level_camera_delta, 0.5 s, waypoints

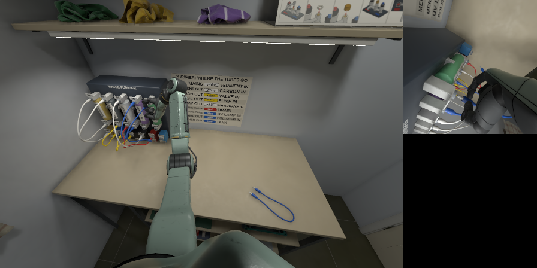R -315 415 649, -97 10 24, 7 99 -13, 0, tips 25 42 129, 29 67 131, 8 54 75, -14 52 67. Base. Head -54 43. Camera 756, 0 68 73, 100 0 0

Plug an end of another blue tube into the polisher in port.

R502500508500496500500t503515492i498486491m500501499r500500500 B500500500
